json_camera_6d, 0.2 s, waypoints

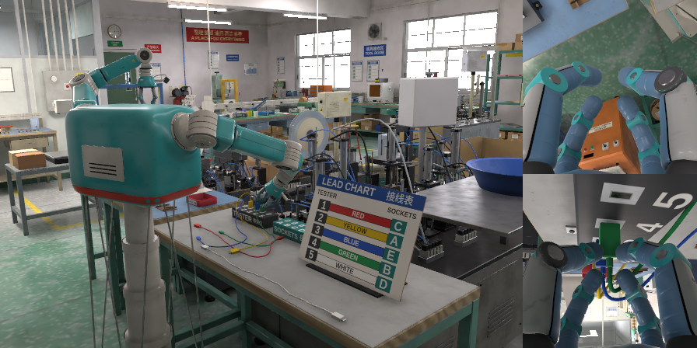R 11 123 1984, -48 66 58, -88 -40 -27, 21, tips 0 -17 123, 16 0 122, 0 17 122, -17 0 122. L -504 -309 2065, 3 98 20, 85 8 -53, 24, tips 0 19 123, 19 0 123, 0 -19 123, -19 0 123. Base. Camera 628, -2 -98 -21
{"right": {"position": [0.011, 0.123, 1.984], "rotation": [-0.059, 0.633, -0.772, -0.875, -0.405, -0.265], "gripper": 0.021, "thumb": [0.000, -0.017, 0.123], "index": [0.016, 0.000, 0.122], "middle": [0.000, 0.017, 0.122], "ring": [-0.017, 0.000, 0.122]}, "left": {"position": [-0.504, -0.309, 2.065], "rotation": [0.533, -0.188, 0.825, 0.845, 0.083, -0.528], "gripper": 0.024, "thumb": [0.000, 0.019, 0.123], "index": [0.019, 0.000, 0.123], "middle": [0.000, -0.019, 0.123], "ring": [-0.019, 0.000, 0.123]}, "base": [0.000, 0.000, 0.000]}

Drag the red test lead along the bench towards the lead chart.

{"right": {"position": [0.012, 0.124, 1.984], "rotation": [-0.065, 0.640, -0.765, -0.878, -0.401, -0.261], "gripper": 0.024, "thumb": [0.000, -0.019, 0.123], "index": [0.019, 0.000, 0.123], "middle": [0.000, 0.019, 0.123], "ring": [-0.019, 0.000, 0.123]}, "left": {"position": [-0.504, -0.308, 2.065], "rotation": [0.530, -0.184, 0.827, 0.847, 0.085, -0.524], "gripper": 0.024, "thumb": [0.000, 0.018, 0.123], "index": [0.019, 0.000, 0.123], "middle": [0.000, -0.019, 0.123], "ring": [-0.019, 0.000, 0.123]}, "base": [0.000, 0.000, 0.001]}
